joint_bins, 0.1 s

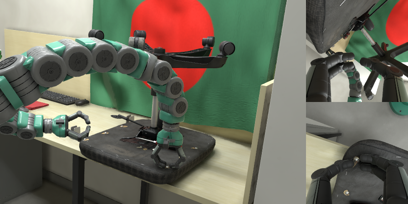R joints 24 20 5 12 -6 24 -134, 657 -584 65, 0 0 -100, -21 98 0, 11, tips 0 -15 129, 12 14 131, -12 14 131. L joints -9 17 -30 29 6 -30 -100, 680 -235 152, 58 -82 1, 58 42 70, 11, tips 0 15 130, 12 -13 131, -12 -14 131. Camera -406 -931 591, 90 36 -25, 39 -92 7

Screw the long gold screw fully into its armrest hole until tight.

128 128 128 128 128 128 105 7 128 126 128 128 127 128 128 127 128 128 128 128 128 128 128 128 22 128 128 128 128 128 128 128 128 128
